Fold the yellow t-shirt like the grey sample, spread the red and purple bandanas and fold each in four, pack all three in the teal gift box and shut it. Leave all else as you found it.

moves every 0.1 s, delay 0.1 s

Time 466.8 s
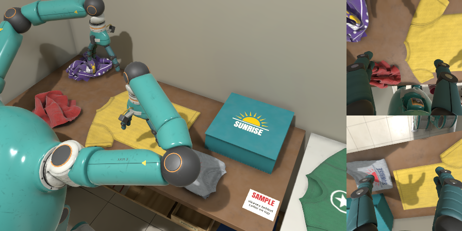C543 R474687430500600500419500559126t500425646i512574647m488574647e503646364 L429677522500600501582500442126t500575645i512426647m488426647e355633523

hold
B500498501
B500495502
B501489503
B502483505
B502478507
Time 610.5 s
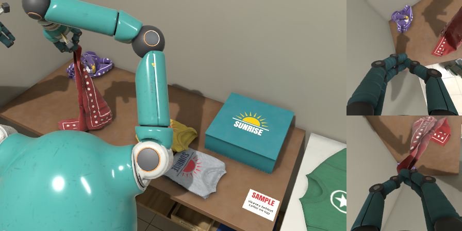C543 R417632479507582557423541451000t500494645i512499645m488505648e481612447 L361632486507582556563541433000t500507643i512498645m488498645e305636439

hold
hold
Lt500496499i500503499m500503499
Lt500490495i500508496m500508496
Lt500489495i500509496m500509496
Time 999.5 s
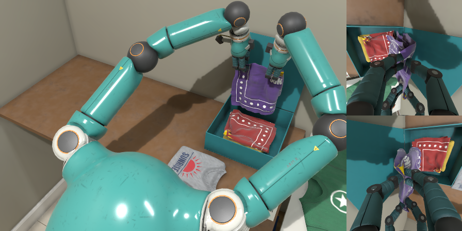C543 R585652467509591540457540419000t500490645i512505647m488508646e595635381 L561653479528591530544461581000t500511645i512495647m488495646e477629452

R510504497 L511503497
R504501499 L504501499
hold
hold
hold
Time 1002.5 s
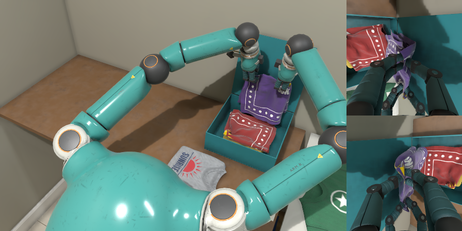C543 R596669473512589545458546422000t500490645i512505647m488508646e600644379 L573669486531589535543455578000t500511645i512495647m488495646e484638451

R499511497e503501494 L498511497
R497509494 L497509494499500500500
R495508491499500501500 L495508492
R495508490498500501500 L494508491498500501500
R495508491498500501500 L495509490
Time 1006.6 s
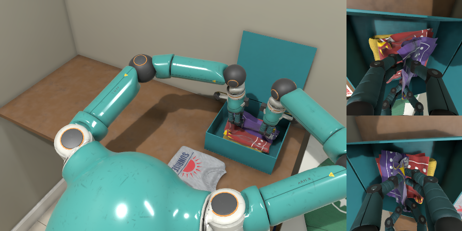C543 R584702449504596527454525415000t500490645i512505647m488508646e608652365 L560702463522596517546474585000t500511645i512495647m488495646e473647466

R498508496497500502500 L498508495497500502500
R498507497498500501500 L498506496497500501500
R498504498499500501500 L499504498
hold
L500500500
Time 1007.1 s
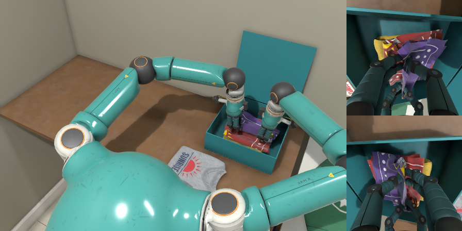C543 R582705448501597523453521414000t500490645i512505647m488508646e608654365 L559705461520597513547479586000t500511645i512495647m488494646e474650467

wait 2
R500500498 L498500499500500501500
R499500497 L496501497
R498500495499500501500 L496501495499500501500
R498501495498500501500 L497501495
R498501494498500501500 L497501494498500501500
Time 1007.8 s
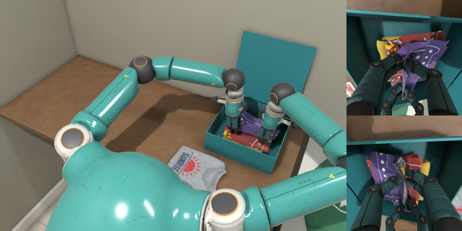C543 R582705446500597523453520414000t500490645i512505647m488508646e608654364 L558705459519597512547480586000t500511645i512495647m488494646e473649467

R497501494498500501500 L496501494498500502500
R497501494 L496501494
R496501494498500501500 L497501494498500501500
R497501494 L497500494
R497501494499500501500 L497501495498500501500
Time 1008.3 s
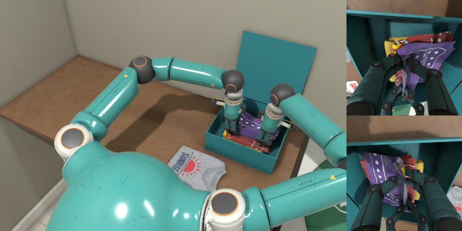C543 R580706443499598519453516413000t500490645i512505647m488508646e608654363 L556706456517598509547484587000t500511645i512495647m488494647e473650467

R497501495499500501500 L497501495
R498500496 L498501496
R499500498499500500500 L499500498
hold
hold
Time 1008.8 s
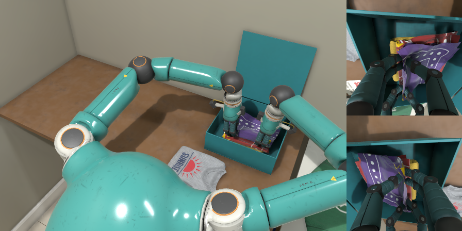C543 R579706441498598518452514413000t500490645i512505647m488508646e608654362 L555706454516598508547486587000t500510645i512495647m488494647e473650467

R499502499498499501500 L499501499498500501500
R499503498497499502500 L499503499496500502500
R499504498497500502500 L499505498496500502500
R498504498496500502500 L499505497496500502500
R498504497496500502500 L499504497497501502500
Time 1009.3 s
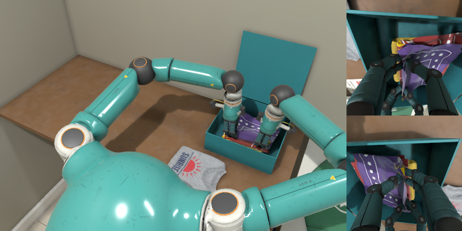C543 R578707440496599514453510412000t500490645i512505647m488508646e608654363 L554707453514599503547490588000t500510645i512495647m488494647e473651468

R499504498497500502500 L499503498497500502500
R500502499 L499502499498500501500
Re499496500
hold
hold
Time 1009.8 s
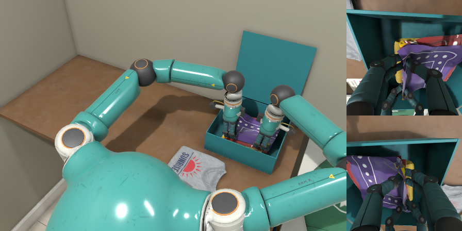C543 R578709439493599509453505412000t500490645i512505647m488508646e608654364 L554709452511599499548495588000t500510645i512495647m488494647e473653468

hold
R500500499498500501500i500486493 L501500500499500500500t500484492m500512494
R500500499497501501500t500509495i500494496m500495497 L501499499498499501500t500492495i500506496m500505496
R500500500497501502500t500494499i500510499m500509500 L500500499497500502500t500506499i500490499m500490499
R500500500497500502500t500483500i500520499m500518500 L500500500497500502500t500516500i500480500m500480500
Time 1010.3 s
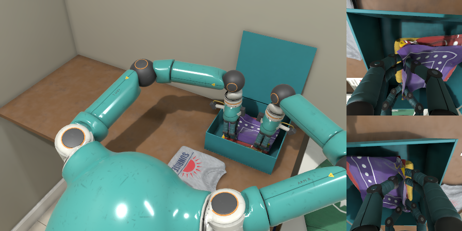C543 R578709439492599507452503412000t500490645i512505647m488508646e608654365 L554709452511599498548497588000t500510645i512494647m488494646e474653467

R500500500496500502500t500480501i500522500m500519501 L500500500496500502500t500519502i500478501m500479501
R499500499496500502500t500487501i500514501m500512501 L500499500496500502500t500513501i500486501m500486501
R499500499497500502500 L500500500497500502500t500505500
R500500499497500501500 L500500499497500502500t500501500
R500500500496500502500 L499500499497500502500
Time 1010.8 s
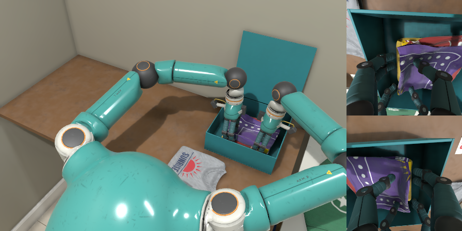C543 R578709438488599501452495412038t500472645i512526647m488526647e607654367 L554709452507599491548505588038t500528645i512474647m488473646e475654467

R499499500496500502500 L499500499496500502500
R499499499496500502500 L499500499496500502500
R499499499496500502500 L500499499496500502500
R499499498496500502500 L500498498496500502500
R500499498497500502500 L499498498496500502500
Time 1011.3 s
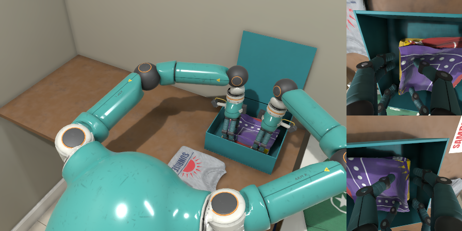C543 R577708438485599494452487413038t500472645i512527647m488527647e607655370 L553708451503599484548513587038t500528645i512473647m488473646e477656466

R500498498498500501500 L499498499
R499497499498500501500 L499498499499500501500
R499496499 L499496498
R499495499500500500500 L499494498
R499492498 L499492499
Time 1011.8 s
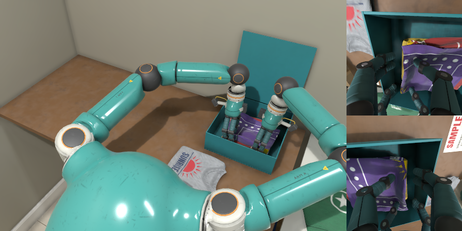C543 R577707437482598489453482414038t500472645i512527647m488527647e606655371 L553707450501598480547517586038t500528645i512473647m488473646e478656466

R499490498501500499500 L499491499501500499500
R499490498 L499490499
R499489499501500500500 L499489498
R499487499501500500500 L499488498501500499500
R500486498502500499500 L500486499502500499500
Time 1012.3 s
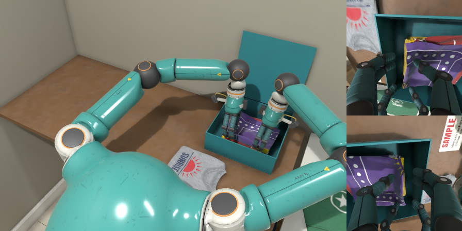C543 R576702436483598491452484414038t500472645i512527647m488527647e606653370 L552702449502598481547516587038t500528645i512473647m488473646e477653465

R499485498503499498500 L499484499503500499500
R499483498503500498500e499491494 L499482498503500498500
R499480498504500498500e498489495 L499480498504500498500
R499480498504500498500 L499481498504500498500
R500488499 L499488498503500498500
